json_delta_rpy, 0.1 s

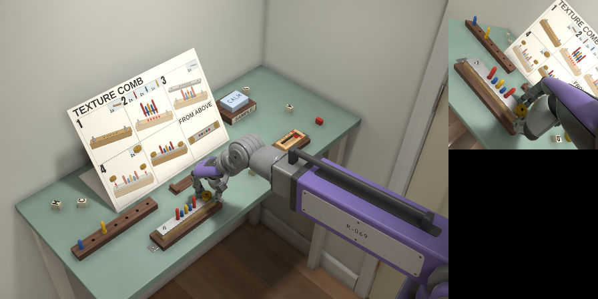R 669 -50 56, -2 -2 -100, 100 5 -2, 29, tips 14 25 122, 24 69 124, 5 69 123, -8 28 66, -17 31 57. Base. Camera 115 638 1030, 43 -60 -68, -81 -59 0

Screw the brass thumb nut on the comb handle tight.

{"arm": {"position": {"x": 0.3, "y": 0.5, "z": 0.6}, "rotation": {"roll": 0.0, "pitch": -0.1, "yaw": 11.4}, "grip": 0.32, "index": {"index_x": 0.0, "index_y": -1.4, "index_z": -1.0}, "middle": {"middle_x": 1.0, "middle_y": 0.8, "middle_z": -1.0}}}
